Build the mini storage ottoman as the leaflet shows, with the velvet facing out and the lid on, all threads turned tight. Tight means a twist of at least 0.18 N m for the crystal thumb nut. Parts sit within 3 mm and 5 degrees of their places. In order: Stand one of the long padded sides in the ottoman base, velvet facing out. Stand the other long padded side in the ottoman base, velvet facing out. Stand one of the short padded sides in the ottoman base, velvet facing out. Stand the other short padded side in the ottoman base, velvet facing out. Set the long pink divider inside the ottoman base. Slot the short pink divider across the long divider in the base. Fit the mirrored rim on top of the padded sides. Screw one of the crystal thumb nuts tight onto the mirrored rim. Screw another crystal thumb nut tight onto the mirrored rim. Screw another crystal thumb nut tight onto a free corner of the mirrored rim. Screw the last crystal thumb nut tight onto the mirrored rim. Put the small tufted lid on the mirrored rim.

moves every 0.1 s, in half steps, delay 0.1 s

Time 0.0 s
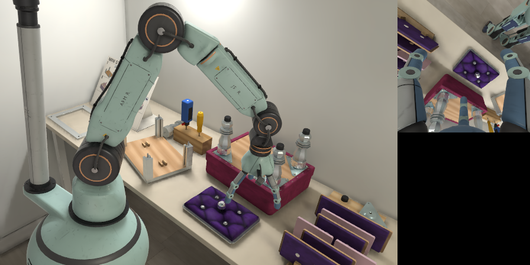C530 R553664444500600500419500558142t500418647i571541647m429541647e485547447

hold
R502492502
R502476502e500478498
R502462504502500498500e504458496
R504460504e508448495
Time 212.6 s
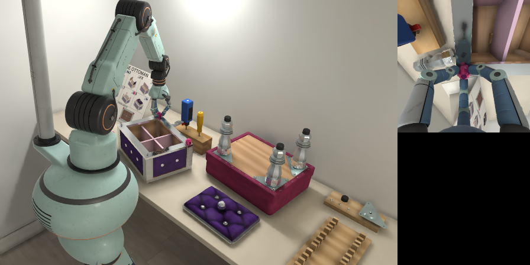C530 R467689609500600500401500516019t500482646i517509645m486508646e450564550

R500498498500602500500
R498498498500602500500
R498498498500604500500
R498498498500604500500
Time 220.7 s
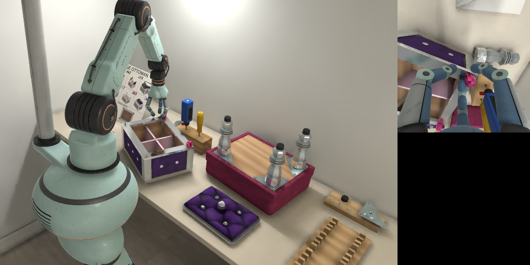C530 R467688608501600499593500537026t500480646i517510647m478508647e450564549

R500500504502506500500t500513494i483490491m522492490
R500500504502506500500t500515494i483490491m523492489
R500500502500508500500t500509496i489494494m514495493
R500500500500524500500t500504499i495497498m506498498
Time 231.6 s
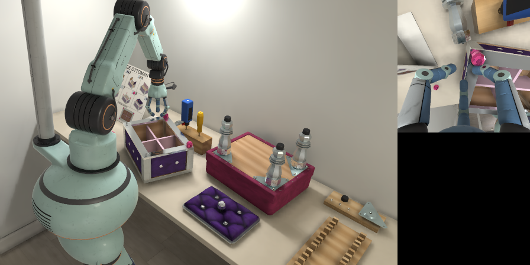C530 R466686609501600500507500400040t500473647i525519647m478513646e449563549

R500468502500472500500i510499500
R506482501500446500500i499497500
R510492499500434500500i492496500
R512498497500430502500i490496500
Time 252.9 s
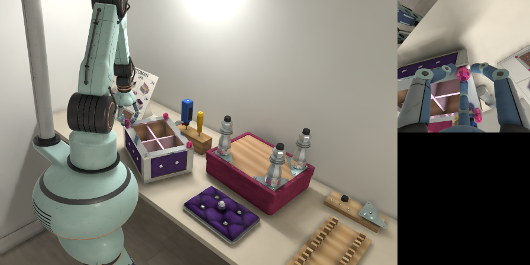C530 R432689587500600500513500599034t500475646i522512647m478513647e433552541

R500500500498392500500
R500500500500394500500
R500500500500394500500
R500500500500394500500
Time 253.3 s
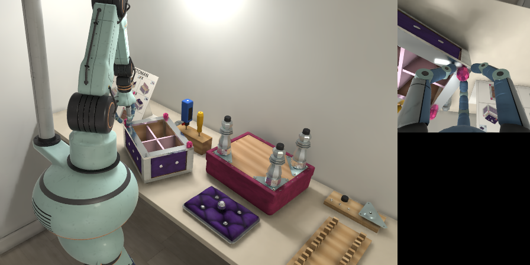C530 R432688587500600500437500577034t500475646i522512647m478513647e433552541

R500500500500394500500
R500500500500392500500
R500500500498392500500
R500500500498394498500
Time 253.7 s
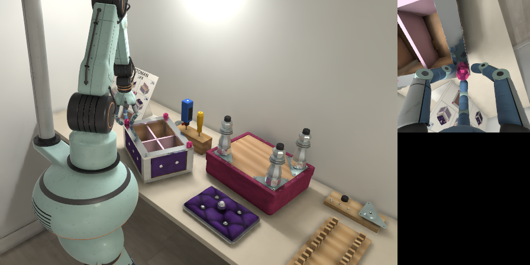C530 R432688587500600500400500507034t500475646i522512647m478513647e433552541

R500500500500394500500
R500500500500394500500
R500500500500394500500
R500500500500392500500
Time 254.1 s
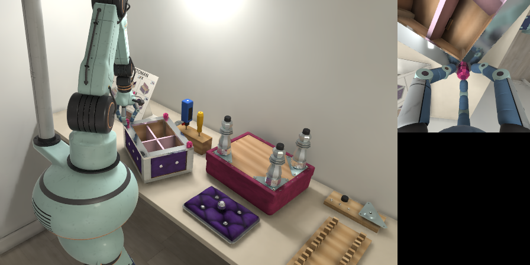C530 R432688587501600500426500432034t500475646i522512647m478513647e433552541

R500500500500400500500
R500500500500440500500
R500500500500480500500
hold
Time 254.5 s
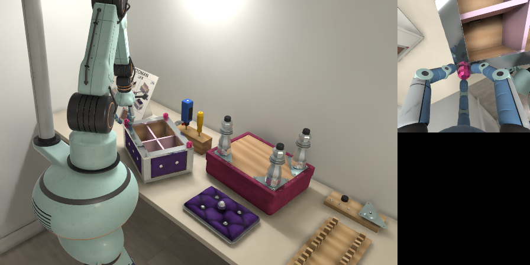C530 R432688587500600500475500403034t500475646i522512647m478513647e433552541

R500500500500500500500
hold
Rt500505500i495498500m505497500
R500500500500504500500
R502500500500506500500t500505500i495497500m505497500
R502500500500506500500t500505500i495497500m505497500
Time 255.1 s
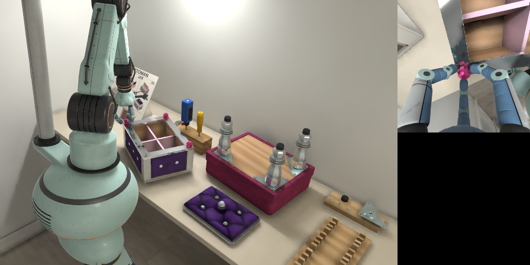C530 R432688587500600500474500403025t500479647i518511647m482510647e433552541

R500500500500506500500t500502500i499499500
R500500500500506500500t500504498i494497497m505497497
R500502500500514500500t500507496i489494494m510494494
R500502500500550500500t500509495i487493493m511493493
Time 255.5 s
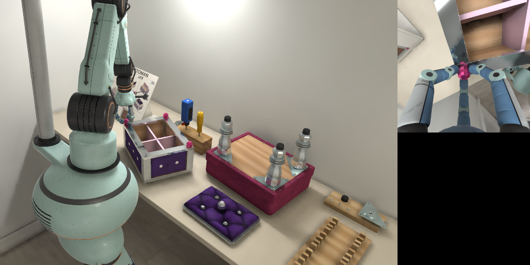C530 R433688587500600500469500405021t500481647i517510647m485509647e433552541

R500500500500586500500i488493494
R500500500500600500500t500509496
R500500500500606500500t500510496i487492493m512493494
R500498500500606500500t500512495i485491491m514492492
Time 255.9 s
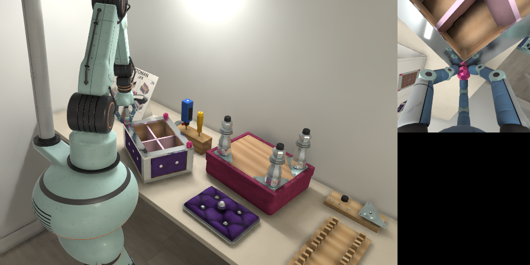C530 R433689587500600500419500442020t500481646i516509646m486508646e433552541

R500498498502608500500i484490491
R500500498502606500500
R500498498500604500500
R500498498500604500500
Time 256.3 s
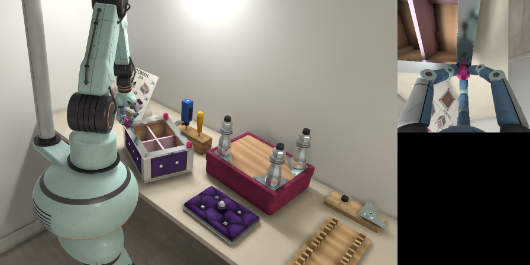C530 R433689587500600500402500519019t500481646i515509646m485508646e433552541

R500500498500606500500
R498498498500606500500
R498498498500608500500
R498498498500608500500
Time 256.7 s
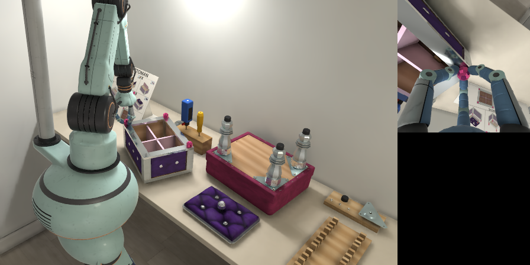C530 R433689587501600500445501584019t500481646i515509646m485508646e433552541

R498498498502608500500i486490492
R498498498502606500500
R498498498500606502500
R498498500500608502500
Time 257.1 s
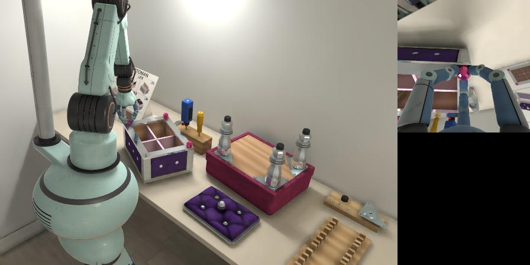C530 R433689587501600500523500597019t500482646i515510646m485509646e433552541

R498498500502608500500
R496498500502606498500
R496498500500604500500
R498498500500606500500
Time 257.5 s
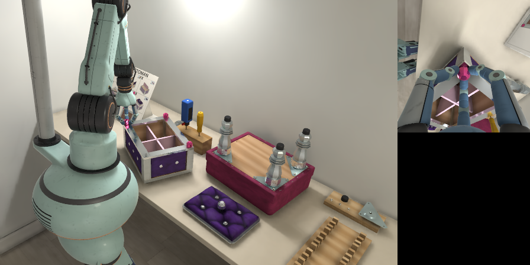C530 R433689587501600500586499550019t500482646i515510646m485509646e433552541

R498498502502606500500i486488491m515490492
R498498502502606500500
R498498502502608500500
R498498502500608500500
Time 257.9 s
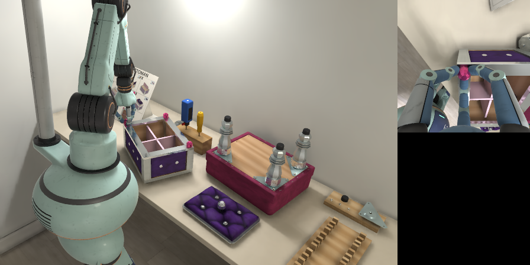C530 R433689587500600500596499473019t500482646i516509646m486509646e433552541

R498498502500606500500
R500498502502604500500
R500498502502598500500
R500498502500562500500
